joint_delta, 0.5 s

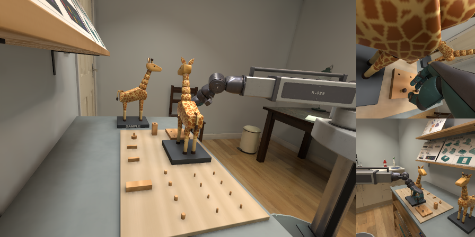R joints 2 89 90 -22 -55 13, 720 -76 99, -5 -24 -97, 98 -22 0, 14, tips 15 33 122, 24 62 122, 6 62 122, -8 32 78, -18 32 70. Torso joints 609. Camera 732 745 354, 4 -96 -28, -99 -7 10

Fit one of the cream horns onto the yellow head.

R503475503508536473501t500499499i500501500m500501500r500500499l500500500
